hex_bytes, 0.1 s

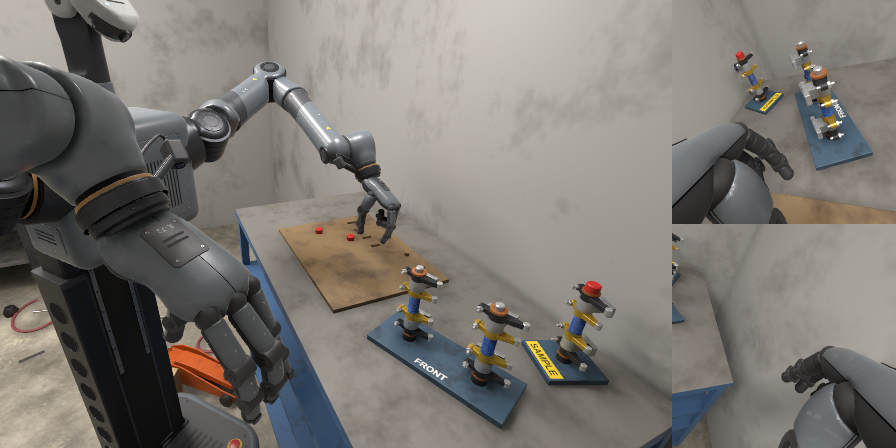R -96 255 249, 0 100 0, 90 0 -44, 96, tips 17 -13 122, 29 106 123, 6 107 125, -18 107 121. L 109 419 805, -18 97 -18, -86 -6 51, 33, tips 17 -10 124, 26 -75 125, 6 -44 75, -13 -40 67. Base. Camera 586, 1 44 90, 100 -3 0

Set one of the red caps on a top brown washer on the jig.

80080080080080080000080080080080080080080080080080080080071C9168467D67D78CDBA08008117FF7FD7F1800800800800800800800800800800
